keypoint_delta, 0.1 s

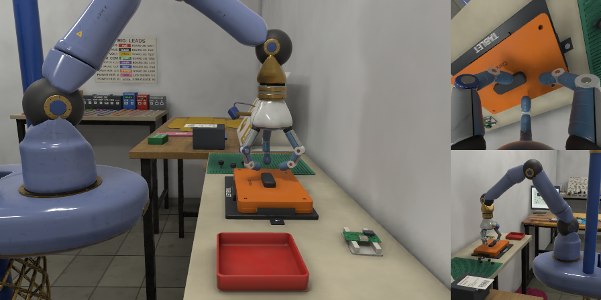R 98 194 694, 0 100 0, 86 0 50, 47, tips 0 -32 133, 27 16 132, -27 16 132. Base. Camera 1047, 0 22 98, 100 -1 0

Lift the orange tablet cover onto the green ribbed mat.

R504501477487500521511500480t500500500i500500500m500500500
